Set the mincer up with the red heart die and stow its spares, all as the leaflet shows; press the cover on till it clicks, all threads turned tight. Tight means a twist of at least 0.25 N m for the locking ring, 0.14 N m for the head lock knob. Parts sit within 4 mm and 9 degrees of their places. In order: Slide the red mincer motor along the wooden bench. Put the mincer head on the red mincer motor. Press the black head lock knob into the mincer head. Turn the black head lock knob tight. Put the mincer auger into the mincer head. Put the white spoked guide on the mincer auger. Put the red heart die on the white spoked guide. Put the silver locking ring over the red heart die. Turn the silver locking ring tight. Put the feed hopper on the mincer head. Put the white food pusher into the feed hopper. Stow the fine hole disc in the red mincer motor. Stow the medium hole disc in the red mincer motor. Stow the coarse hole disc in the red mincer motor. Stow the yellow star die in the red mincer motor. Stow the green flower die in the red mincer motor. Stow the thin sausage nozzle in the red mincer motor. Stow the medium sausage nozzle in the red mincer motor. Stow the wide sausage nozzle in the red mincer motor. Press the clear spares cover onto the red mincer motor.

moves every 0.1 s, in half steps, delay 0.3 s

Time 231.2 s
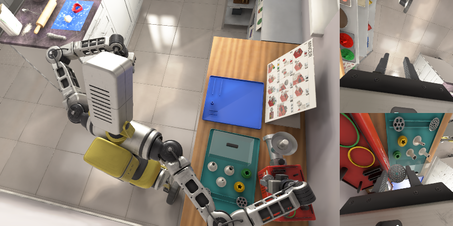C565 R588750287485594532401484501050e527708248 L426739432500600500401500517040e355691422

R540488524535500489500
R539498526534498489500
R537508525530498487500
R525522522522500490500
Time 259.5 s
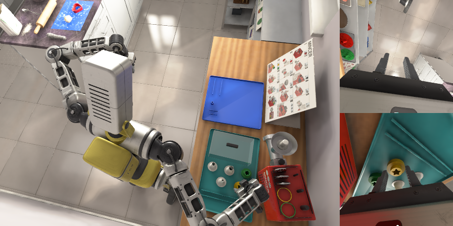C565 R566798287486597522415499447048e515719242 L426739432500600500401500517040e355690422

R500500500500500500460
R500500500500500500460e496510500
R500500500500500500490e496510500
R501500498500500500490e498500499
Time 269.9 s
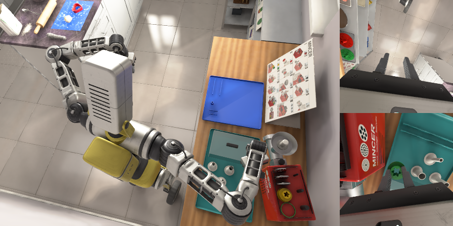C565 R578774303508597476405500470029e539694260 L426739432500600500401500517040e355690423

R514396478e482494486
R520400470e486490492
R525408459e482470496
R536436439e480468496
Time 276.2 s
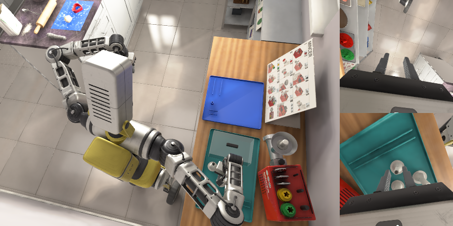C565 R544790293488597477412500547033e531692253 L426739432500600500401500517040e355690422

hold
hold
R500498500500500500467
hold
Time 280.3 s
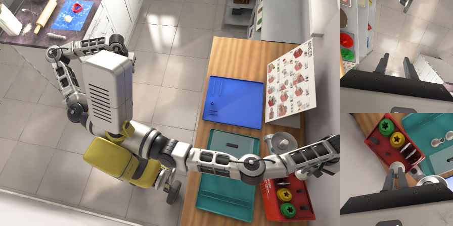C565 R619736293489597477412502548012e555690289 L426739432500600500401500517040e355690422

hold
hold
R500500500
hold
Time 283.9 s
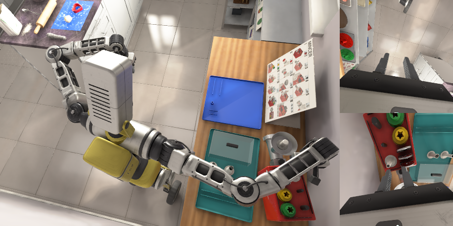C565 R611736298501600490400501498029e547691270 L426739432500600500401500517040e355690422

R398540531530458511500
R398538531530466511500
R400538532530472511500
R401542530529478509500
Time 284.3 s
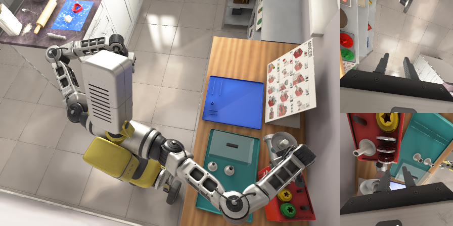C565 R592743303494599508408497460033e536687258 L426739432500600500401500517040e355690423

R402544528527484508506
R405548526525492509500e454522466
R410554521522498510500
R412560516517504510500
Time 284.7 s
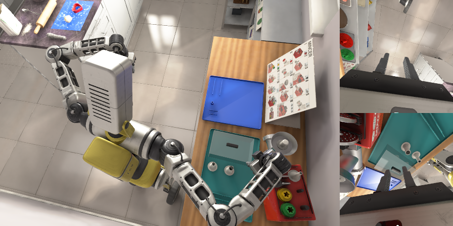C565 R570752310483595527419503441033e525689249 L426739432500600500401500517040e355690423

R416564511515508511500
R423568505510510511500
R432568500505510513500
R450558500502508514500
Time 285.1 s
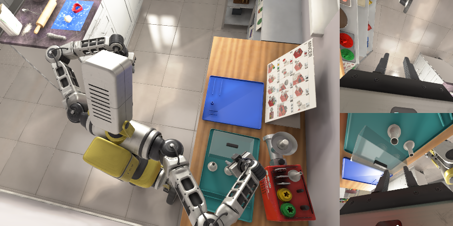C565 R550764315477588542420507440039e515693243 L426739432500600500401500517040e355690422

R469542501501504512500
R487522501
R496508500499500502500
hold
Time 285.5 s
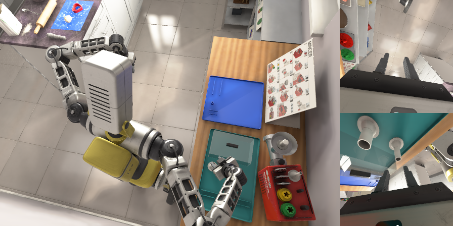C565 R536777316472583548416503446039e513695241 L426739432500600500401500517040e355690422

hold
hold
hold
hold
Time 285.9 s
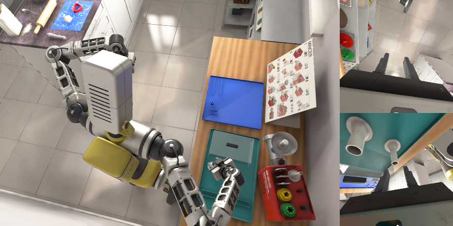C565 R533781316470582549415500447039e514696242 L426739432500600500401500517040e355690422

R500522500e508516501
R501544498
R501546498
R501538498
R500528500500500500500
R500520500
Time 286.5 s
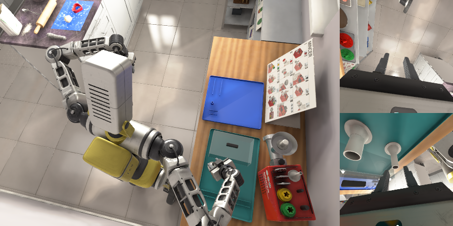C565 R533786316470582548415500447039e516698242 L426739432500600500401500517040e354690422

R500510500
hold
hold
R501500498500500500461
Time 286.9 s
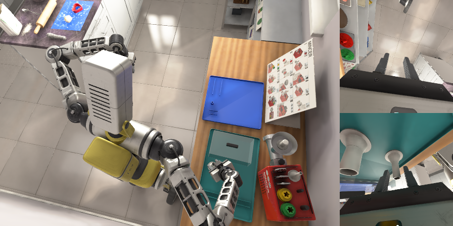C565 R533793316469582549415500447039e519701243 L426739432500600500401500517040e355690422

hold
R500500500
hold
hold
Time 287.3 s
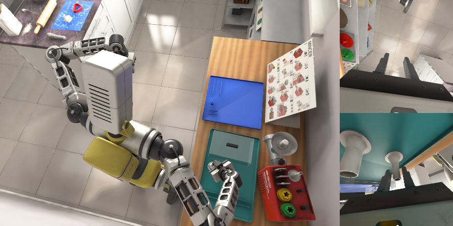C565 R533793315469582549415500447018e519701243 L426739432500600500401500517040e355690422

hold
R500474500
R505444498498502499500
R517424490494504499500
R533414484492506499500e465466491
R548412480488510497500e471468496
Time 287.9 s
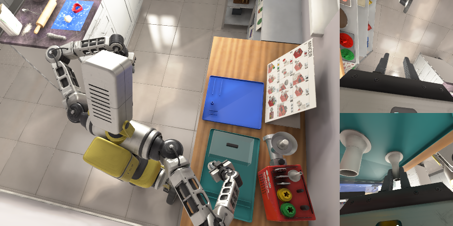C565 R533793316469582549415500447017e518700243 L426739432500600500401500517040e355690422

R558416473486514496500e481468503
R566420470485516495500e488470503
R573424469486518496500
R576428466488520497500
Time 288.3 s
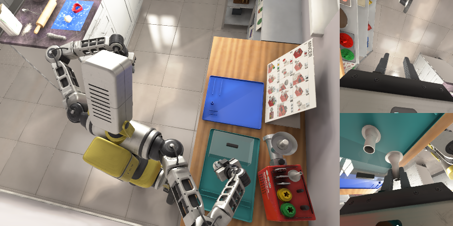C565 R539776313472585545414499450017e511692241 L426739432500600500401500517040e355690423

R578430467489520495500
R581432466491522496500
R583434467494522495500
R585438466498524495500
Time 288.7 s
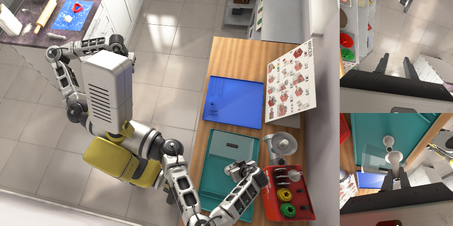C565 R553758306480590539408497461017e510686243 L426739432500600500401500517040e355690423

R586442464500524496500
R588446465503524497500
R591448464506526496500
R592454465509526495500
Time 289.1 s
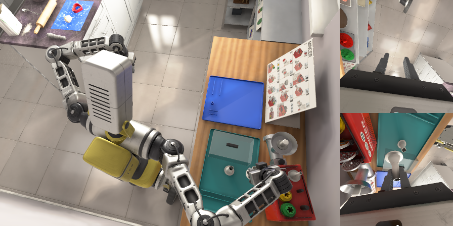C565 R573742298491593536402499479017e514682246 L426739432500600500401500517040e355690422

R595462464511526496500
R600474463516526498500
R602490462519526497500
R592514466519524497500
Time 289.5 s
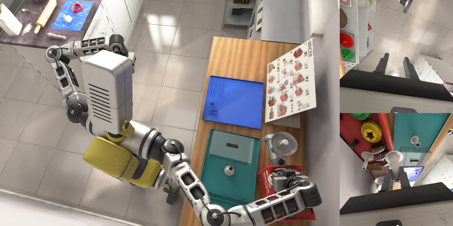C565 R593730290500591541400501498017e522682250 L426739432500600500401500517040e354690422

R576534472518520499500
R549544483512512499500
R523544493
R505528498501502498500
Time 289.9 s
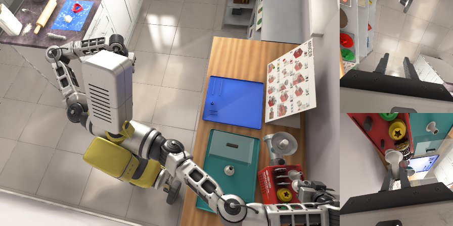C565 R613728282509585552401501517017e537689258 L426739432500600500401500517040e354690422

hold
R501502498
hold
hold
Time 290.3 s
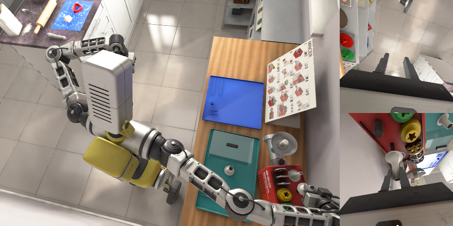C565 R620736280513582556402500522017e542696262 L426739432500600500401500517040e354690422

hold
hold
R498522499
R499544497
R501550498
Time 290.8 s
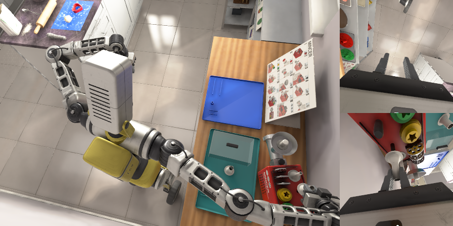C565 R620737280513582556403500522017e542696262 L426739432500600500401500517040e355690422

R500546500
R500536500
R500526500
R500514500
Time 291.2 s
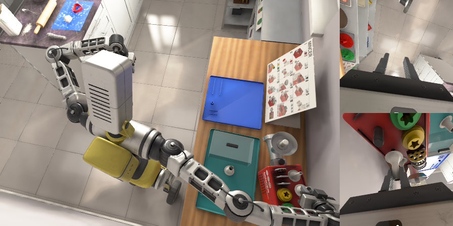C565 R620744280513582556403500522017e542698261 L426739432500600500401500517040e355690422

hold
R500502500497500501500
hold
hold
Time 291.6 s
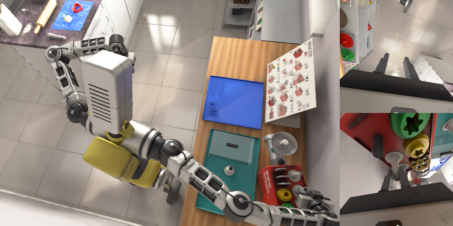C565 R620750280513582556403500522017e542700261 L426739432500600500401500517040e355690422

R500502500500500500512
hold
hold
hold
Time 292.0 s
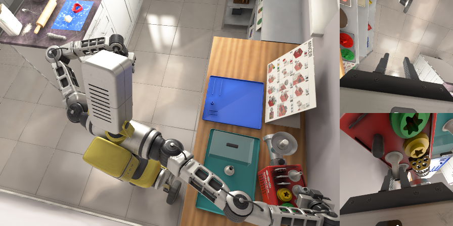C565 R620750280513582556403500522017e542700261 L426739432500600500401500517040e355690422

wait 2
R500468500
R496438500
R473428512491498500500
R448438527479494502505
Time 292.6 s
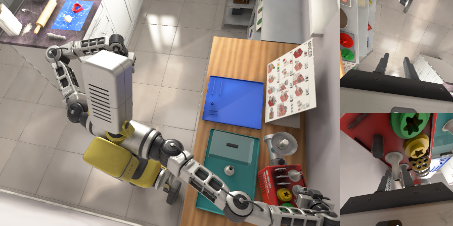C565 R620750280513582556403500522029e542700261 L426739432500600500401500517040e355690422

R428464538472492503500
R416494541468490503503e441444471
R410516545465490504500
R407528546465490504500
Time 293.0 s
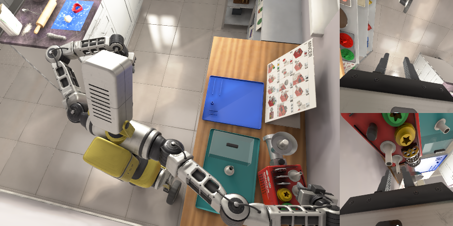C565 R616738281512585552402501521029e536691257 L426739432500600500401500517040e355690423

R408536544467488505500
R411542543467488505500
R413550542467490505500
R416554541467490505507
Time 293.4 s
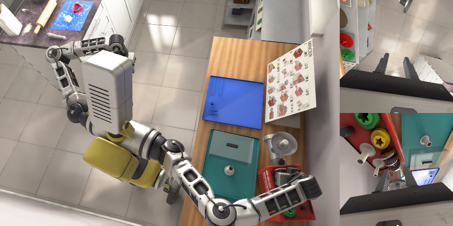C565 R598737290508595529401503514038e524678253 L426739432500600500401500517040e355690423

R420560537470492504500
R425568535472492503500
R432576531474492504500
R439582528476494505500e563516546
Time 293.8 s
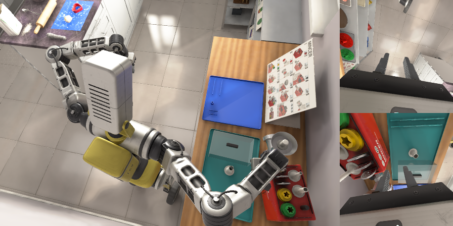C565 R577748301503600501400503505045e522668258 L426739432500600500401500517040e355690423

R452588520481496503500e567536541
R464590512487496501500
R477574507493498501500
R489554504497498501500
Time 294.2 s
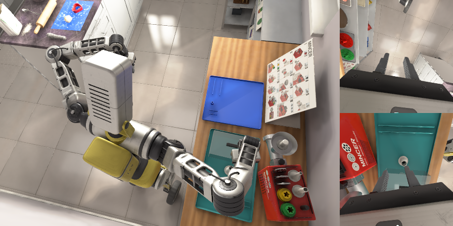C565 R562765308501598481400501499045e532667268 L426739432500600500401500517040e355690422

R497530501
R500512500
hold
hold
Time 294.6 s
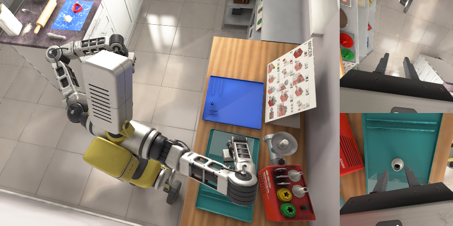C565 R556781309501597474400500496045e543677274 L426739432500600500401500517040e355690422

hold
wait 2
R500520496
R500542491
R500546491
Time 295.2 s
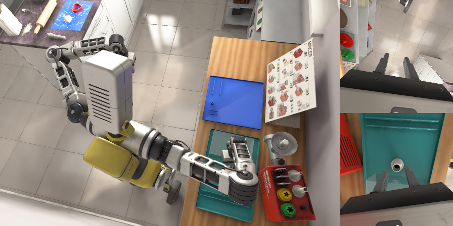C565 R556782309501597474400500496045e544678274 L426739432500600500401500517040e355690422

R501538494
R500528496
R500518496
R501510498
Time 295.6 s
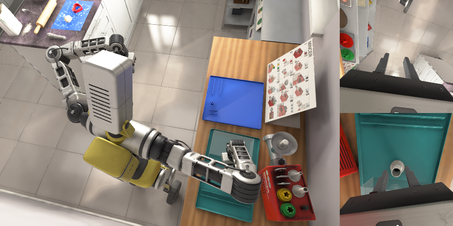C565 R556789308501597474400500496045e546682275 L426739432500600500401500517040e355690422

hold
R500500500
R500500500500500500460
R500500500500500500460
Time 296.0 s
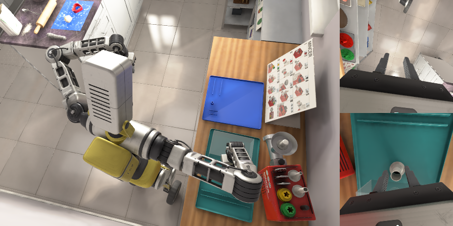C565 R556794307501597474400500496045e548685276 L426739432500600500401500517040e355690422

R500500500500500500461
hold
hold
hold
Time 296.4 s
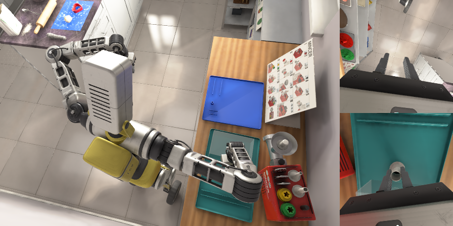C565 R556794307501597474400500496024e548685276 L426739432500600500401500517040e355690422

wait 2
R500474500
R503446499
R503422497
R505410494
R511404490
R519402487
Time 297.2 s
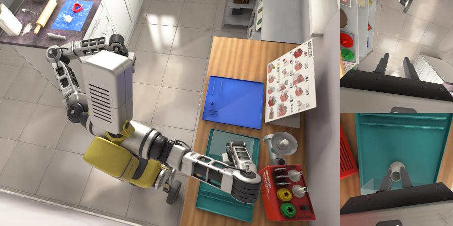C565 R556788307501597475400500496023e545680275 L426739432500600500401500517040e355690422

R526404481
R535408476
R542414469e458486472
R552418462e471508463
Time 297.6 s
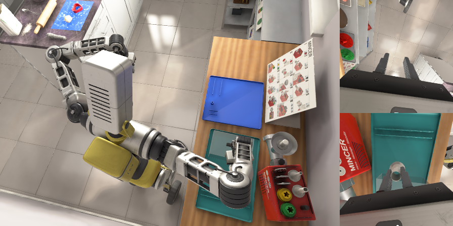C565 R559768305501597475400500496023e534667271 L426739432500600500401500517040e355690423

R559426456e483514470
R562434453e493508486
R568444451
R572450447
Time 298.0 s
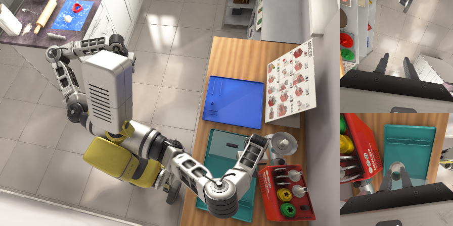C565 R568748299501597475400500496023e524663264 L426739432500600500401500517040e355690422

R575460444
R579468441
R582476440
R583484441
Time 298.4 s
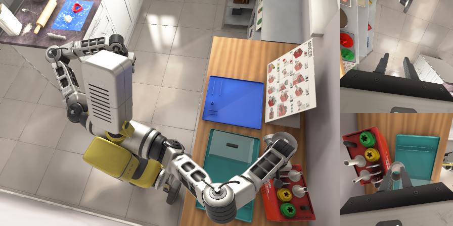C565 R582735288500597475400499496023e524665263 L426739432500600500401500517040e354690422

R583494441
R584504439
R581518442
R571530449
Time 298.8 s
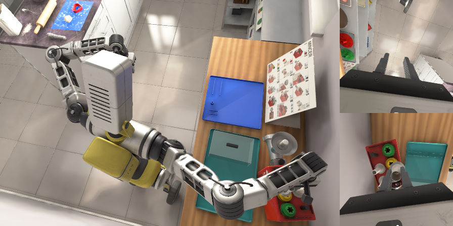C565 R600729275500597475400499496023e532670265 L426739432500600500401500517040e354690422

R549536465
R526534481
R512520492
R505508498
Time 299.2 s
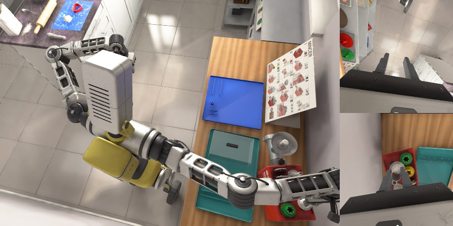C565 R616732263500597475400499496023e544681273 L426739432500600500401500517040e354690422

hold
R500502500
hold
hold
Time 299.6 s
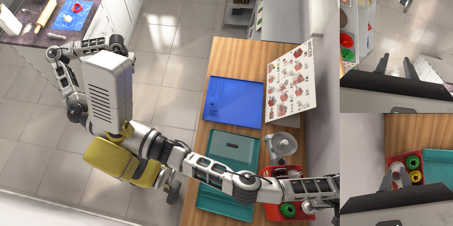C565 R620737260501597474400500496023e547685275 L426739432500600500401500517040e354690422

hold
R500522500
R500544500
R500552500
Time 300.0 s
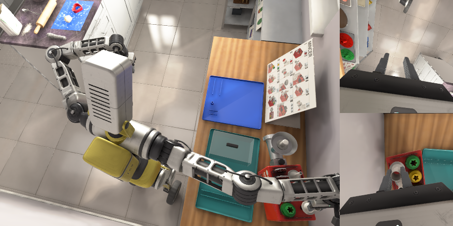C565 R620737260501597474400500496023e547685275 L426739432500600500401500517040e355690422

R501544498
R500536500
R500526500
R500514500
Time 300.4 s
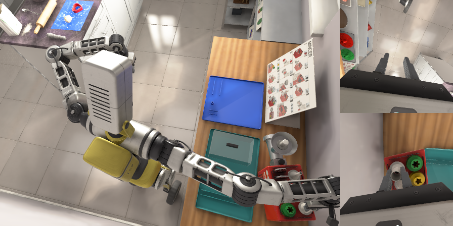C565 R620746260501597474400500496023e547688273 L426739432500600500401500517040e355690422

hold
hold
hold
R501502498500500500512
